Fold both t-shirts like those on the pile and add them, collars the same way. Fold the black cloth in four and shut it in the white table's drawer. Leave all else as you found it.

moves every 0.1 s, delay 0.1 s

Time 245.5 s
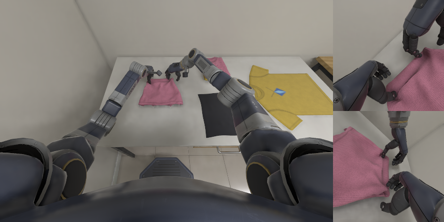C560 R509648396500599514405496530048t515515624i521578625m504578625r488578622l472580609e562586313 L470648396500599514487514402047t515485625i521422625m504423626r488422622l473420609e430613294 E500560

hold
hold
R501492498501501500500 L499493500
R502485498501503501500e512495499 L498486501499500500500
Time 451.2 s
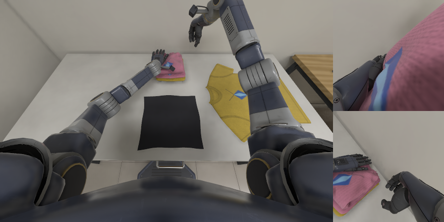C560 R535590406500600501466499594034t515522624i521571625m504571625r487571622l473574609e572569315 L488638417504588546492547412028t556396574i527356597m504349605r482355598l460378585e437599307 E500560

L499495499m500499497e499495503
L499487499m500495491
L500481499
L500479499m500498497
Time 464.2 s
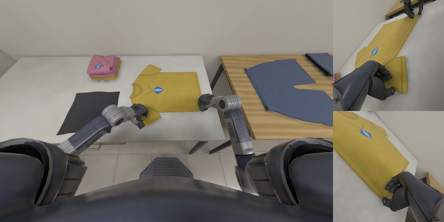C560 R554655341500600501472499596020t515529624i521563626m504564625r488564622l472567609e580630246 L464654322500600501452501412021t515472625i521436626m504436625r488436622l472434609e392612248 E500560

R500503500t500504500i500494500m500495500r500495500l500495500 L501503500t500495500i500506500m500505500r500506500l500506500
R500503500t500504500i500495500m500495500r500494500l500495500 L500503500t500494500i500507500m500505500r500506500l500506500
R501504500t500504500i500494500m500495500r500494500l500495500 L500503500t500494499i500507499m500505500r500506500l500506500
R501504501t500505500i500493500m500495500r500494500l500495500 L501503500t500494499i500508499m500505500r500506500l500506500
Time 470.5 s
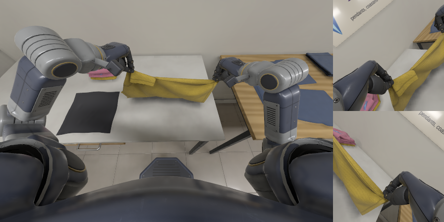C560 R554592342492595531474468591000t515542624i522548625m506550626r487547622l473549609e602612266 L464576335511595530466532412000t512455623i521454624m504447626r487453621l472451610e387583283 E500560

R501472493504500501500e510484510 L499471497503499499500
R500473492504500501500e508484510 L499472495503499499500
R500473492503500501500 L500473494503500499500
R500473491503500501500 L500473493503500499500
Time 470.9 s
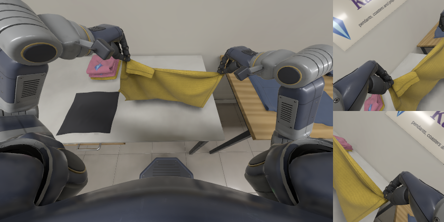C560 R554580339490593536474463589000t515542624i522548625m506550626r487547622l473549609e606604271 L464563334513593534468537413000t512455623i521454624m504447626r487453621l472451610e387575287 E500560

R500472491503500501500 L500472493503499499500
R500473491503500501500 L500472494503499499500e499478503
R501473491503500501500 L500473494504500499500
R501473491503500501500 L499473493504499499500
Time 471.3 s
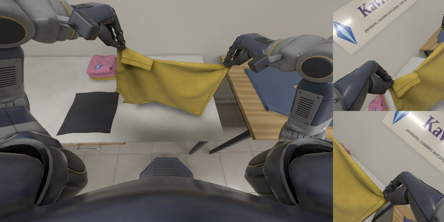C560 R554568336489591540475458587000t515542624i522548625m506550626r487547622l473549609e610596275 L464551332514591539469541414000t512455623i521454624m504447626r487453621l472451610e387566289 E500560

R500472492503500501500 L499472493503499499500t507469483
R500473491503500501500 L500472493503500499500
R500473491503500501500e507477505 L500473494503500498500
R500473491503500501500 L499473494503499498500
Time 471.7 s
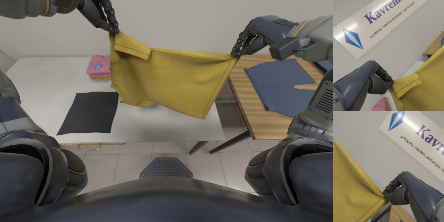C560 R554556333487589544476454585000t515542624i522548625m506550626r487547622l473549609e612587279 L464539330515589543470546416000t512455623i521454624m504447626r487453621l472451610e388557290 E500560

R501472491504500501500 L499472493503499499500e508483506
R500474492 L500474493503499499500e512489512
R500485495502500500500 L500484496
R500495498501500500500
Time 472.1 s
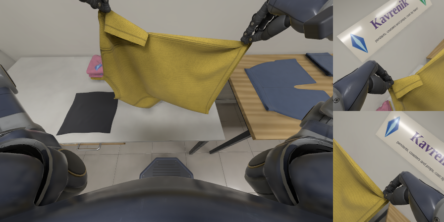C560 R554545330487587548476450583000t515543624i522548625m506550626r487547622l473549609e615576281 L464528328516587547472550418000t512454623i521454624m504446627r487453621l472451610e392550293 E500560

hold
hold
hold
hold
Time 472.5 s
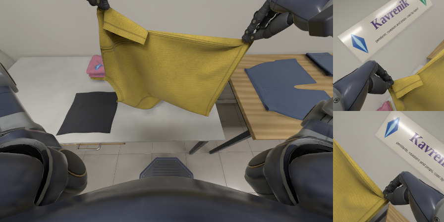C560 R554545330486586548476450583000t515543624i522548625m506550626r487547622l473549609e615576281 L464527328516587547472550418000t512454623i521454624m504446627r487453621l472451610e392550294 E500560

hold
hold
hold
hold
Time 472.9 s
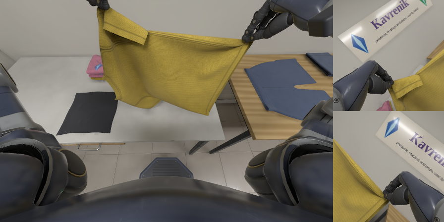C560 R554545330486586548476450583000t515543624i522548625m506550626r487547622l473549609e615576281 L464528328516587547472550418000t512454623i521454624m504446627r487453621l472451610e392550294 E500560

hold
hold
hold
hold
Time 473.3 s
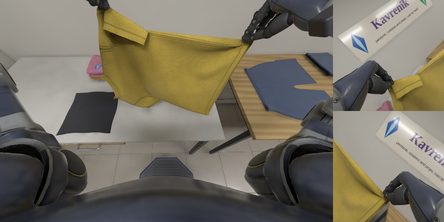C560 R554545330486586548476450583000t515543624i522548625m506550626r487547622l473549609e615576281 L464528328516587547473550418000t512454623i521454624m504446627r487453621l472451610e392550294 E500560

hold
hold
hold
hold
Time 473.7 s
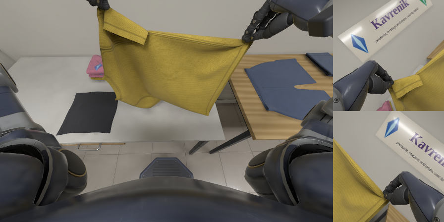C560 R554545330486586548476450583000t515543624i522548625m506550626r487547622l473549609e615576281 L464528328516587547473550418000t512454623i521454624m504446627r487453621l472451610e392550294 E500560

hold
hold
hold
hold
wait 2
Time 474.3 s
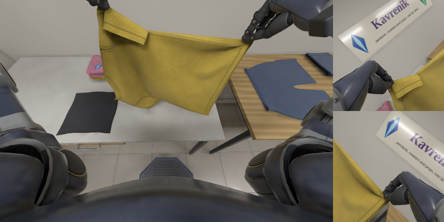C560 R554545330486586548476450583000t515543624i522548625m506550626r487547622l473549609e615576281 L464528328516587547473550418000t512454623i521454624m504446627r487453621l472451610e392550294 E500560

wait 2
Le506503506
Le513508514
Le517511518
Le520511519
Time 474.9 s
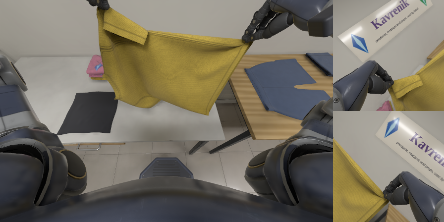C560 R554545330486586548476450583000t515543624i522548625m506550626r487547622l473549609e615576281 L464528328516587547473550418000t512454623i521454624m504446627r487453621l472451610e397553299 E500560

hold
Le506503505
hold
hold
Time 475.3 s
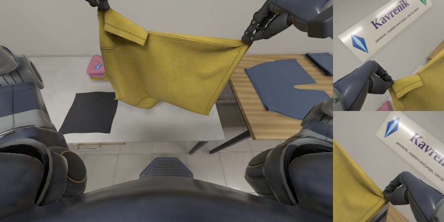C560 R554545330486586548476450583000t515543624i522548625m506550626r487547622l473549609e615576281 L464528328516587547472550418000t512454623i521454624m504446627r487453621l472451610e401555302 E500560

hold
hold
B496500500
B487500500
B474500500
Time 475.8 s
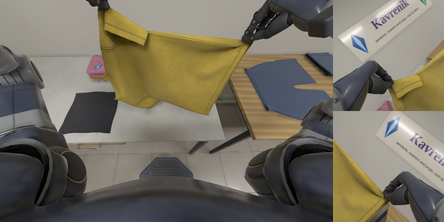C560 R554545330486587548476450583000t515543624i522548625m506550626r487547622l473549609e615576281 L464528328516587547472550418000t512454623i521454624m504446627r487453621l472451610e401554301 E500560

B462500500
B452500500
B445500500
B440500500
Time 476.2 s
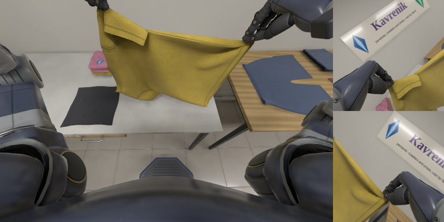C560 R554545329486586548476450583000t515543624i522548625m506550626r487547622l473549609e615575277 L464527327516587547472550418000t512454623i521454624m504446627r487453621l472451610e401554298 E500560

B438500501
B439500501
B443500500
B450500500
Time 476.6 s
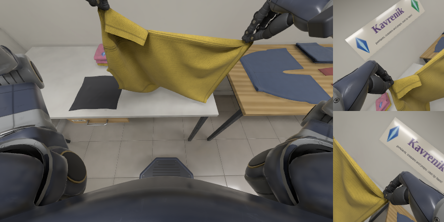C560 R554545330486586548476450583000t515543624i522548625m506550626r487547622l473549609e615576281 L464528328516587547472550418000t512454623i521454624m504446627r487453621l472451610e401554302 E500560

L500500501 B459500500
B469500500
B482500500
hold
